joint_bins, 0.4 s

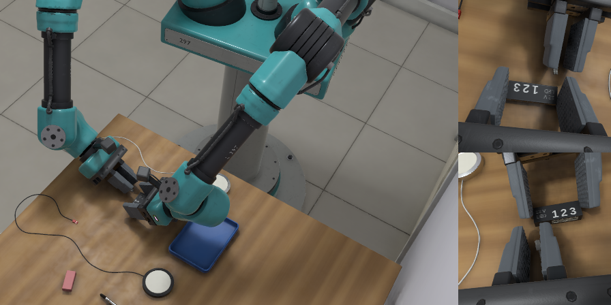R joints 3 57 88 59 50 45, 646 -79 23, 9 87 -48, 99 -10 0, 15. L joints -9 64 75 48 52 60, 678 -36 26, -8 -82 -57, -99 10 0, 54. Camera 1417 343 1278, -60 -16 -79, -37 92 10

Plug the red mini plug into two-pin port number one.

131 131 103 111 143 150 71 128 128 128 128 128 128 120
